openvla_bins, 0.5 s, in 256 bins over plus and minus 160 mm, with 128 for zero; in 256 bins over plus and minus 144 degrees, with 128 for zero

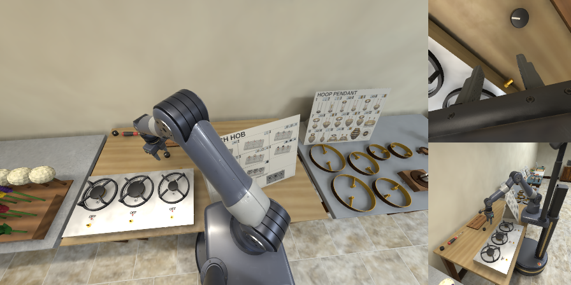R -280 60 761, 1 60 80, 40 -74 54, 52. Base. Camera 778, 0 -59 -81

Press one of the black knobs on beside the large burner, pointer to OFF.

118 122 197 128 125 124 119 128 128 128
